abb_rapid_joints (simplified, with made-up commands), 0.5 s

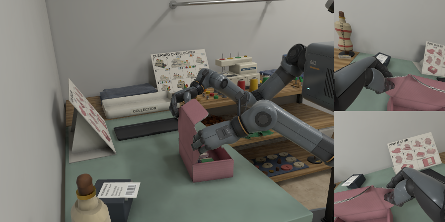R joints 26 25 -15 108 27 -64 71, 678 -116 170, 28 71 -65, 93 -36 2, 1, tips 16 37 124, 24 53 125, 6 56 125, -13 40 67. L joints 25 31 -12 108 36 -62 68, 679 164 168, 27 -72 -64, -94 -35 -1, 0, tips 16 -38 124, 24 -52 125, 6 -56 126, -13 -40 66. Torso joints 547. Base. Camera 918 987 581, -16 -93 -33, -98 19 -5
T_ROB_R: MoveAbsJ [26.5,24.7,-15.1,107.9,27.4,-63.6,71.0], v10, fine, tool0;
T_ROB_R: g_MoveTo 1.2;
T_ROB_R: Set_thumb [16.4,36.7,123.6];
T_ROB_R: Set_index [24.0,52.6,124.8];
T_ROB_R: Set_middle [5.6,56.2,125.1];
T_ROB_R: Set_ring [-13.1,40.0,67.0];
T_ROB_L: MoveAbsJ [25.0,31.5,-11.7,107.5,36.3,-61.6,68.3], v10, fine, tool0;
T_ROB_L: g_MoveTo 0.0;
T_ROB_L: Set_thumb [16.1,-38.1,124.2];
T_ROB_L: Set_index [24.0,-52.5,125.0];
T_ROB_L: Set_middle [5.6,-56.1,125.9];
T_ROB_L: Set_ring [-13.1,-40.1,66.2];
Set_torso [547.5];
Set_base [0.0,0.0,0.0];

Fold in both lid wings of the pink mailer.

T_ROB_R: MoveAbsJ [24.3,12.7,-24.7,111.6,-7.9,-80.1,108.7], v100, fine, tool0;
T_ROB_R: g_MoveTo 0.0;
T_ROB_R: Set_thumb [21.0,64.6,109.9];
T_ROB_R: Set_index [22.9,39.0,118.0];
T_ROB_R: Set_middle [5.6,36.2,115.0];
T_ROB_R: Set_ring [-13.1,40.0,61.8];
T_ROB_L: MoveAbsJ [21.9,17.3,-19.6,113.9,-1.5,-78.5,105.4], v150, fine, tool0;
T_ROB_L: Set_thumb [21.4,-67.5,108.8];
T_ROB_L: Set_index [22.9,-38.5,118.0];
T_ROB_L: Set_middle [5.6,-37.1,114.9];
T_ROB_L: Set_ring [-13.2,-40.2,60.9];
Set_base [-0.1,0.0,0.0];
